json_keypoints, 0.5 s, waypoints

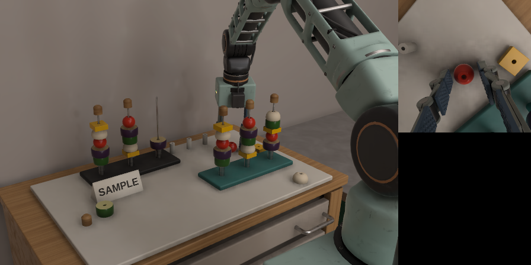R 645 -196 39, 10 -5 -99, -45 -90 0, 43. Base. Camera -242 476 517, 78 -50 -37, -54 -84 0
{"arm": {"points": [633.0, -190.3, 158.1, 659.1, -168.1, 38.9, 630.9, -224.7, 38.9]}, "base": [0.0, 0.0, 0.000]}

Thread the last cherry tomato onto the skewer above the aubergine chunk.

{"arm": {"points": [634.1, -190.3, 158.7, 657.1, -174.3, 39.4, 635.4, -218.4, 39.5]}, "base": [0.7, 0.8, 0.000]}
